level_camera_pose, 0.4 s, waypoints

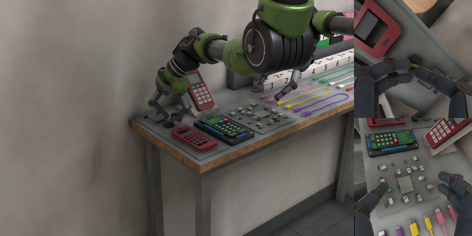R 261 452 1164, -70 70 -15, -37 -18 91, 85, tips 0 -51 146, 12 50 146, -12 50 146. L -36 513 1086, -9 100 -3, -96 -8 28, 4, tips 0 11 130, 12 -12 132, -12 -7 130. Base. Camera 534, -1 42 91, 100 3 0
R565613541430570485463482591085t500500500i500500500m500500500 L491628521491600497404492528004t500500500i500500500m500500500 B500500500

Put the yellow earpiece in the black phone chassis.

R565613541430569485464482591085i500500501m500500501 L492629522462587470419485557000t500497499i500504498
